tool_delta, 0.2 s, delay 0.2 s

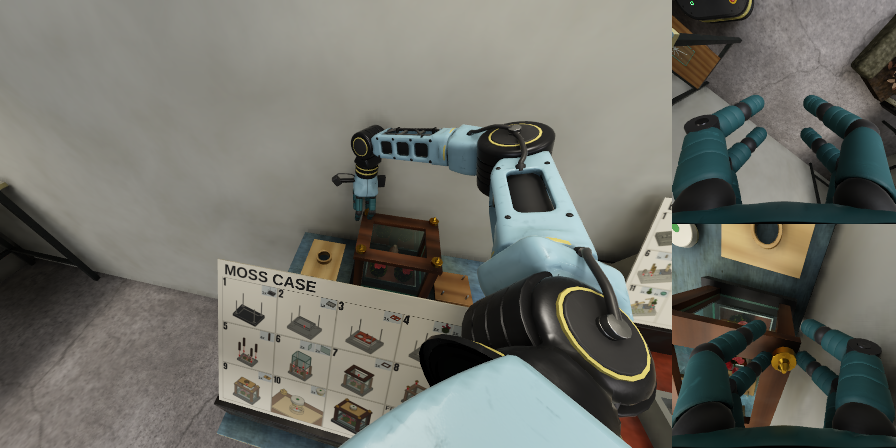R 81 496 566, 0 100 0, -3 0 100, 32, tips 18 -24 131, 19 24 131, -19 20 131, -19 -20 131. L -551 400 -23, 0 100 0, -84 0 -55, 36, tips 19 26 131, 19 -26 131, -19 -26 131, -19 26 131. Base. Head -39 44. Camera 697, 0 70 72, 100 0 0

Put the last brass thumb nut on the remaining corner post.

R501496452500501486502t500499500i500501500m500499500r500501499 L500500500500500500499t500500500i500500500m500500500r500500500 B500500500
